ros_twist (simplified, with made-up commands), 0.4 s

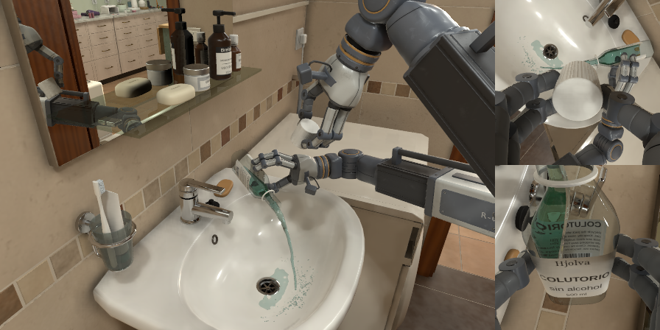R 708 -278 969, 82 57 -5, -14 28 95, 63, tips 0 -44 145, 12 37 146, -12 36 146. L 552 -136 1169, 42 -11 -90, 61 -70 37, 26, tips 0 24 144, 12 -22 146, -12 -17 146. Camera 401 440 1420, 37 -80 -48, -90 -43 0

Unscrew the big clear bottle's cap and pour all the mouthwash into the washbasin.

right_twist: {linear: {x: -0.023, y: 0.031, z: 0.019}, angular: {x: -0.47, y: -0.34, z: 0.01}}
right_gripper: {position: 0.049}
right_thumb: {thumb_x: 0.000, thumb_y: 0.000, thumb_z: 0.000}
right_index: {index_x: 0.000, index_y: 0.000, index_z: 0.000}
right_middle: {middle_x: 0.000, middle_y: 0.000, middle_z: 0.000}
left_twist: {linear: {x: 0.000, y: 0.000, z: 0.000}, angular: {x: 0.00, y: 0.00, z: 0.00}}
left_gripper: {position: 0.011}
left_thumb: {thumb_x: 0.000, thumb_y: 0.000, thumb_z: 0.000}
left_index: {index_x: 0.000, index_y: 0.000, index_z: 0.000}
left_middle: {middle_x: 0.000, middle_y: 0.000, middle_z: 0.000}
